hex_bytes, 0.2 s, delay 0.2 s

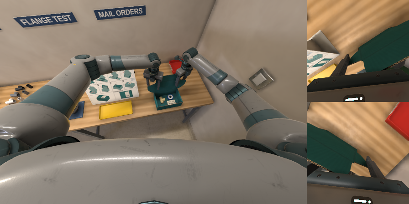R 218 675 524, 0 100 0, 80 0 60, 68. L 0 675 477, 0 100 0, 97 0 -23, 68. Base. Head 1 63. Camera 832, 0 89 45, 100 0 0

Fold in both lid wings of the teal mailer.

7CD7F08038037FF9A47E67C08187FD8017FF65C823800800800800800
